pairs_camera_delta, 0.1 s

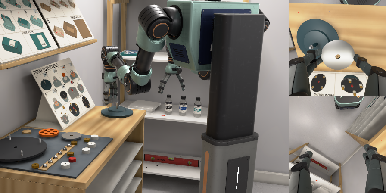R 150 -39 2136, -3 97 25, -88 9 -46, 126, tips 0 -75 146, 12 74 147, -12 74 147. L -173 14 1941, -3 96 27, -24 25 -94, 75, tips 0 48 145, 12 -44 146, -12 -44 146. Base. Camera 595, 3 -97 -25

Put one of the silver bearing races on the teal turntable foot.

R: position x=+0 y=+0 z=+0 | L: position x=+21 y=-13 z=+46 rotation rx=-0.5 ry=+0.0 rz=-0.1 grip=-15 thumb thumb_x=+0 thumb_y=-29 thumb_z=-5 index index_x=+0 index_y=+24 index_z=-3 middle middle_x=+0 middle_y=+23 middle_z=-3
